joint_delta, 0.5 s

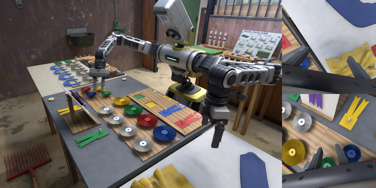R joints 114 52 -118 100 -76 52 0, 522 -196 84, 33 32 -89, 69 -73 -1, 36. L joints 134 75 -125 86 -80 99 -31, 410 480 142, 0 0 -100, 64 77 0, 110. Torso joints 312. Base. Camera 893 721 537, -54 -71 -45, -80 60 0

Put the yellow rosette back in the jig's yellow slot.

R395417578242654521179500 L499499500499500500500500 B500500500
